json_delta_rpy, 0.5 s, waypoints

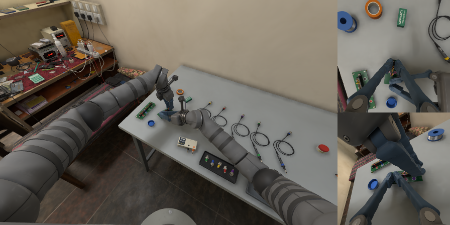R 627 50 803, 52 71 -48, 71 -67 -22, 0. L 677 7 816, 17 -20 -97, -78 -63 0, 6. Camera 97 2 1424, 66 1 -75, 2 -100 0

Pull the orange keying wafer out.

{"right": {"position": {"x": -1.8, "y": -1.0, "z": -14.6}, "rotation": {"roll": -0.6, "pitch": 1.1, "yaw": 0.0}}, "left": {"position": {"x": 0.4, "y": 0.0, "z": 17.2}, "rotation": {"roll": 0.0, "pitch": 0.2, "yaw": 0.0}, "grip": 0.00}}
